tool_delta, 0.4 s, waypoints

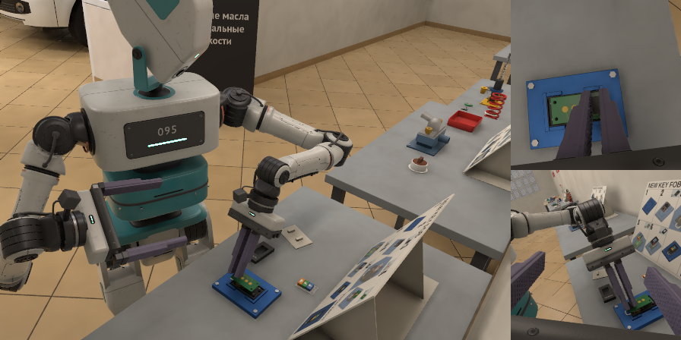R -144 519 674, 80 17 58, 46 43 -77, 128. L 2 737 740, -28 90 -33, -77 0 64, 10. Base. Camera 788, 3 52 85, 100 -7 0

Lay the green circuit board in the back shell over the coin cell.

R500500499500500500500 L496493506500500501498 B500500500
